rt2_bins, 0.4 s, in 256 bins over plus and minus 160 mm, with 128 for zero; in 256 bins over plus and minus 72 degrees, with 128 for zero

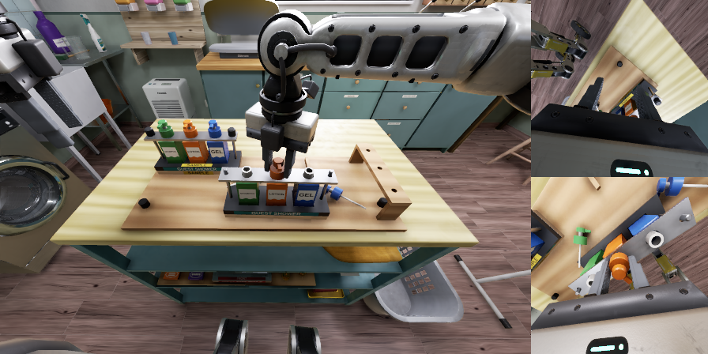R 391 3 145, 1 0 -100, -37 -93 0, 33. L 349 351 244, 0 1 -100, 87 50 1, 56. Base. Head 5 46. Camera 120 6 397, 69 6 -72, 8 -100 0

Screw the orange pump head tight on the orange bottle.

0 128 128 125 128 128 122 202 128 128 128 128 128 128 126 128 128 128 128 128
